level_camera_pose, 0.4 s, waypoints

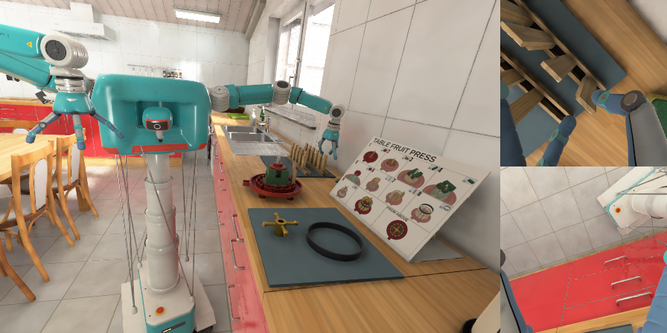R -432 170 597, 0 100 -1, 80 0 59, 126, tips 0 -95 108, 95 0 109, 0 95 109, -93 0 110. L 419 287 1168, -2 99 15, 99 0 15, 28, tips 0 21 124, 96 0 109, 0 -21 123, -96 0 109. Base. Camera 416, 3 32 95, 100 -8 0
R392543399500600499580500559126t500500500i500500500m500500500r500500500 L605572542498599515599500515028t500500500i500500500m500500500r500500500 B500500500

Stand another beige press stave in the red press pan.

R392543399501600499581500559126r498500498 L605573542498599515599500515021t500494500m500505500r501500501
